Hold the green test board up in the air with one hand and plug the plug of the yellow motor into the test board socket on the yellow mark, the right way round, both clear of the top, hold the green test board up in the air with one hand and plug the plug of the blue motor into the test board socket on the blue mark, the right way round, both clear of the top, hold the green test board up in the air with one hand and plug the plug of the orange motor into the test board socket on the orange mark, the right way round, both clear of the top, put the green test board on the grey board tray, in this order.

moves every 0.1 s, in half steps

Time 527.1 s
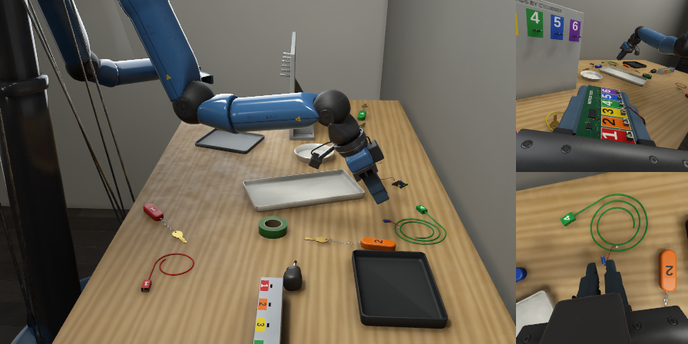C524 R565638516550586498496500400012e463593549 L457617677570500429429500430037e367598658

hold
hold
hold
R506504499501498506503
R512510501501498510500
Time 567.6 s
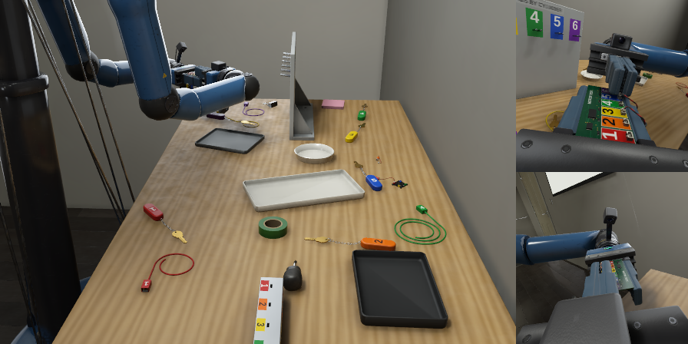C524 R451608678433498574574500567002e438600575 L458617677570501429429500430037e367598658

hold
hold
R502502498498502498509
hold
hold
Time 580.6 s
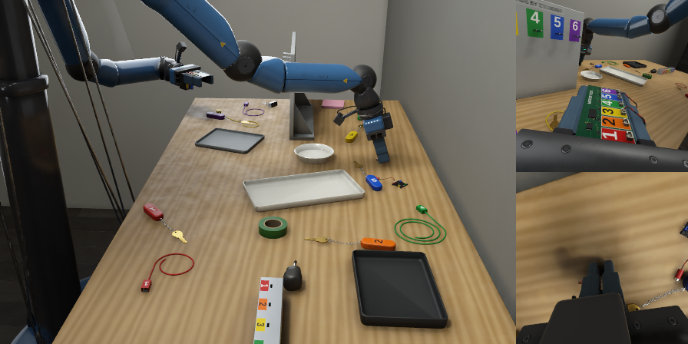C524 R583650594531595495485500401008e490576578 L457617677570500429429500430037e367598658

R498506500
R498504500
R498504500
R500504500
hold
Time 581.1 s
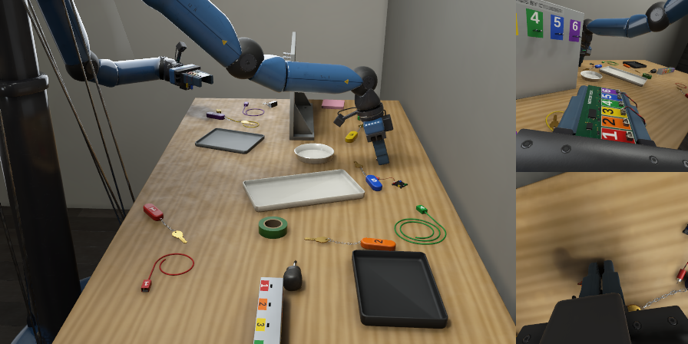C524 R583651594531595495485500401008e490576579 L457617677570500429429500430037e367598658

hold
hold
hold
hold
hold
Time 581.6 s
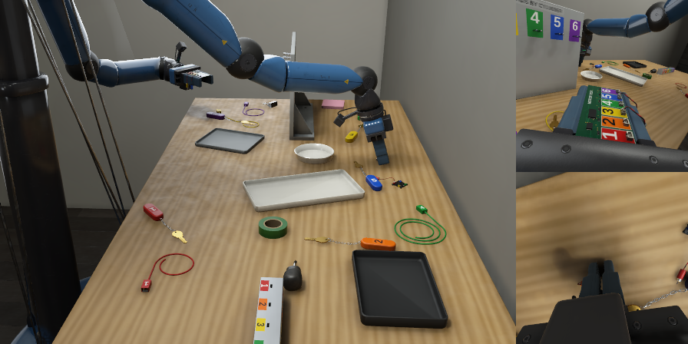C524 R583651594531595495485500401008e490576579 L457617677570500429429500430037e367598658

R500500500
hold
hold
R500498500500500500492
hold
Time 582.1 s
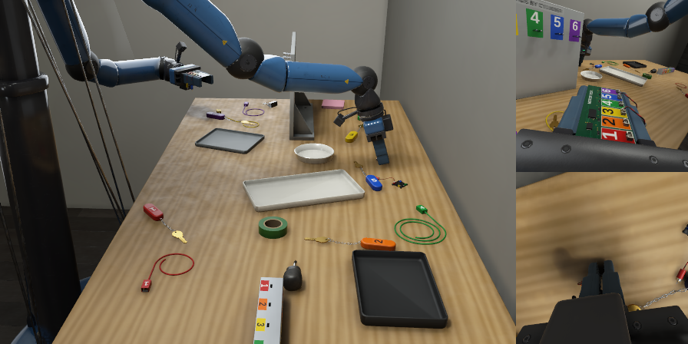C524 R583651594531595495485500401008e490576579 L457617677570500429429500430037e367598658

hold
hold
hold
hold
hold
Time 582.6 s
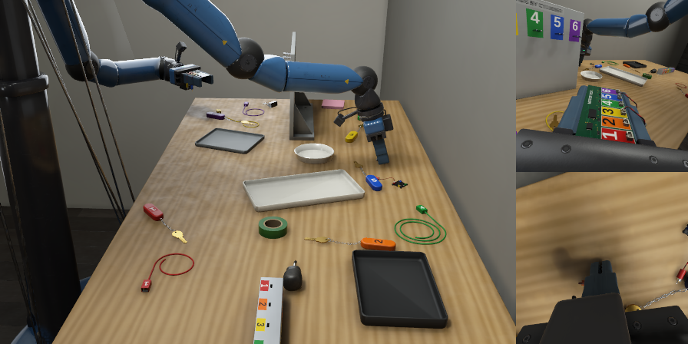C524 R583651594531595495485500401002e490576579 L457617677570500429429500430037e367598658

hold
hold
R500496500502500500500
R502492502504500500500
R503486508506500501500
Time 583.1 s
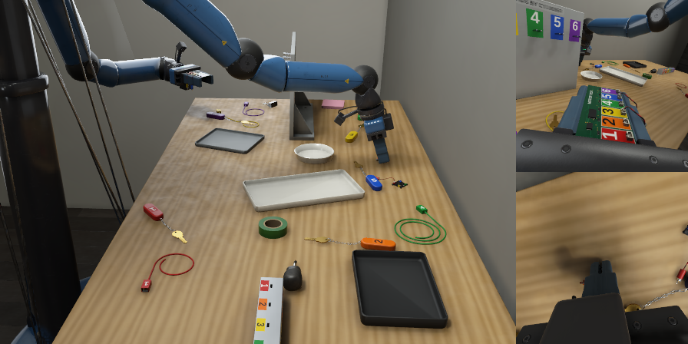C524 R583650595530595497485502401003e490576578 L457617677570500429429500430037e367598658

R503480512510498501500
R506474519516500500500
R509470525522502500500
R514466533526502499500
R514466539528504499500
